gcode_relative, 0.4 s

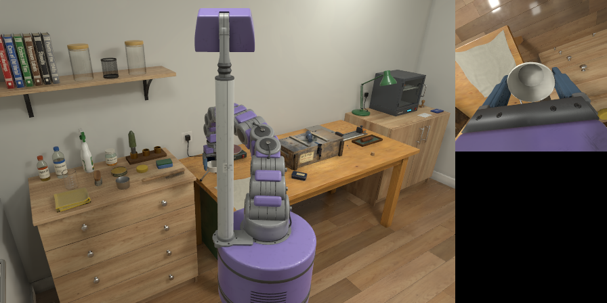R 650 229 259, 0 0 -100, -39 92 0, 83. Base. Camera -927 117 1089, 90 2 -43, 2 -100 0

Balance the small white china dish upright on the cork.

G91 G1 X-0.1 Y0.4 Z0.0 A0.0 B0.0 C0.0 S73.0
M100 (base) 48.0 -70.2 -0.2
